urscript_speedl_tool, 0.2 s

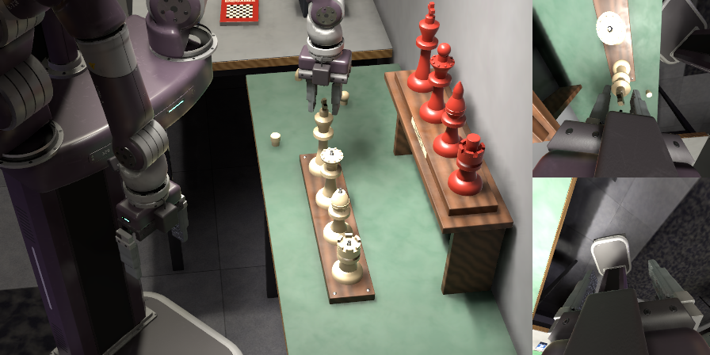R -197 961 911, 0 100 0, -64 0 -77, 94. L 95 975 1316, 1 100 0, -97 1 25, 37. Base. Camera 1163, -1 66 75, 100 2 0

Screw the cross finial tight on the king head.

speedl(in_tool([0.000, 0.000, 0.000, 0.00, 0.00, 0.00]), a=5) # right
rq_move(0) # right
speedl(in_tool([0.000, 0.000, 0.000, 0.00, -0.01, -2.12]), a=5) # left
rq_move(155) # left
set_base([0.000, 0.000, 0.00])
